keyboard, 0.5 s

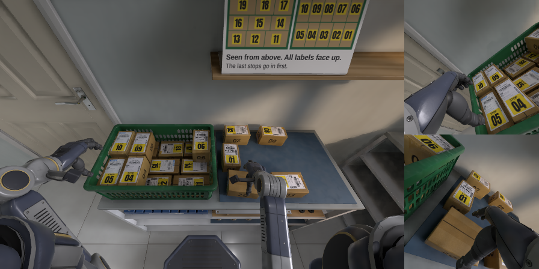R 202 646 282, 0 100 0, 12 0 99, 96, tips 15 -17 120, 21 107 124, 4 112 122, -13 112 119, -28 110 99. L -384 469 274, 0 97 25, 0 25 -97, 81, tips 15 1 124, 21 -94 125, 4 -95 125, -13 -95 122, -27 -96 106. Base. Head 0 50. Camera 749, 0 77 64, 100 0 0

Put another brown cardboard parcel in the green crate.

R> d1 f24 s1
